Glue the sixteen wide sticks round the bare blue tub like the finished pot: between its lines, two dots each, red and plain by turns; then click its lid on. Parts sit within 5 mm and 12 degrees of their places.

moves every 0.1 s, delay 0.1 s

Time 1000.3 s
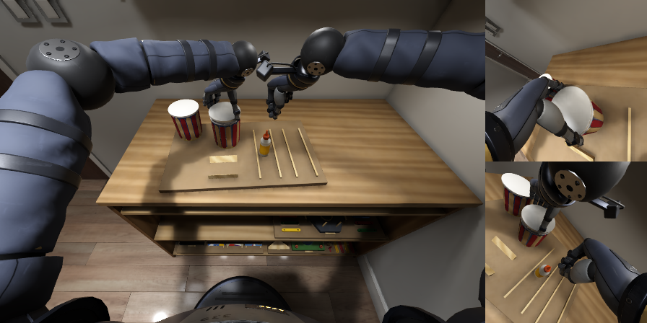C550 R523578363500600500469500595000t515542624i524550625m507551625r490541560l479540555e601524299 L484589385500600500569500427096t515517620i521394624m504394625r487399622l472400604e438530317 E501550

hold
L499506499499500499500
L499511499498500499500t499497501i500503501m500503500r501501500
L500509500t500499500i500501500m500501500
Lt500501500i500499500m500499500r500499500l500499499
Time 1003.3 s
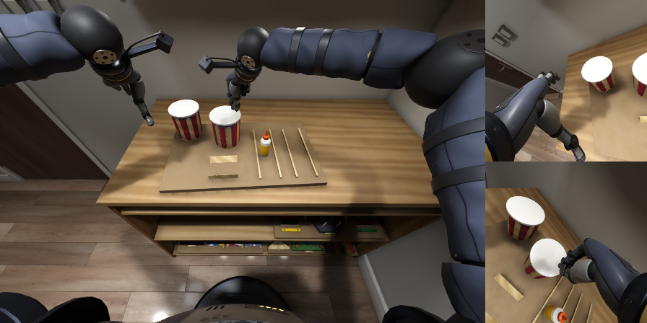C550 R492582379500600500468500595000t515542624i524550625m507551625r490541560l479540555e571527313 L434570355500600500548500412096t515536606i521370607m504370608r487369604l469375583e381524284 E501550

R479514512e475511505
R491508506 L501500500
R498502501
hold
hold
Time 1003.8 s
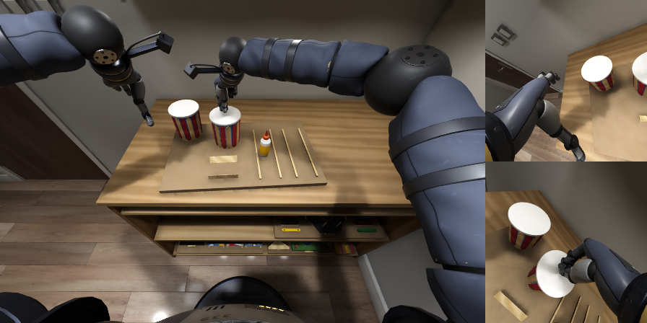C550 R484587384500600500469500595000t515542624i524550625m507551625r490541560l479540555e559531316 L434570355500600500548500412096t515536606i521370607m504370608r487369604l469375583e381524285 E501550

hold
hold
R501506500
R501512500
R501513500
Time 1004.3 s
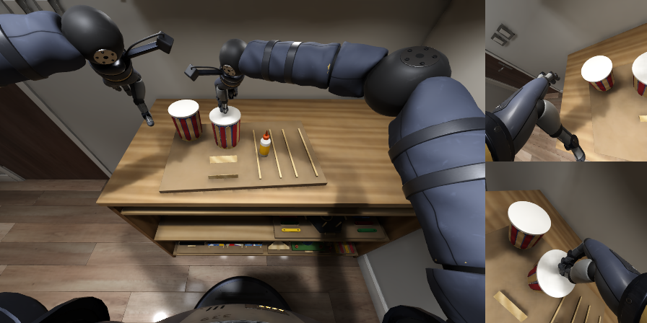C550 R484588384500600500469500595000t515542624i524550625m507551625r490541560l479540555e559532316 L434570355500600500548500412096t515536606i521370607m504370608r487369604l469375583e381524285 E501550

R500510500
R500512500t501510496i499495498m499495497
R500515501t502516494i498492497m499492496r499501499l500500499
R500518501t502516494r499501498l500501498
R500520501r500501497
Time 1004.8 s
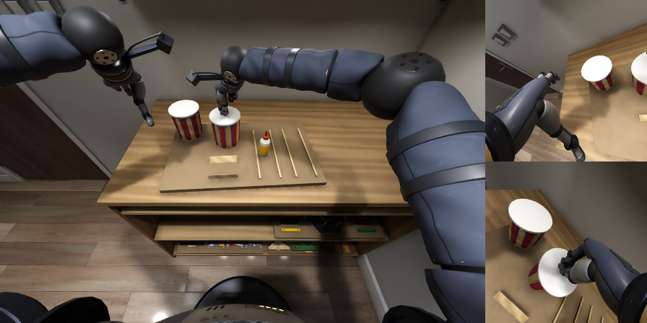C550 R484590384499600501469499595000t515543624i524550625m506550625r490542560l479541554e559534317 L434570356500600500548500412096t515536606i521370607m504370608r487369604l469375583e381524286 E501550

R500521502t502514494l500501498
Rt502513495r500501498
R500521502
Rt502514494
hold
Rt502516494m499493496
R500518502
R500507502
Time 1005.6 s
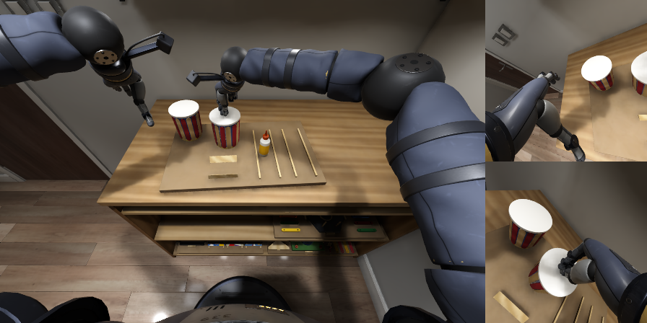C550 R484590385499600502469498595000t515543624i524549625m506549625r490543557l478542552e559534318 L434569356500600500548500412096t515536606i521370607m504370608r487369604l469375583e381524286 E501550

R502493501t502515494m499494497l500500499e501491498
R512479493499502499500t501499500i501507502m500508502r500499501l501499501
R525468483500505500500t500468504i503532504m501536505r500499504l501497503
R535474473501507500500t499448501i502547501m501548502r500499506l501498507
R542485469500508500500t500452497i500539498m500543497r500499504e543480485
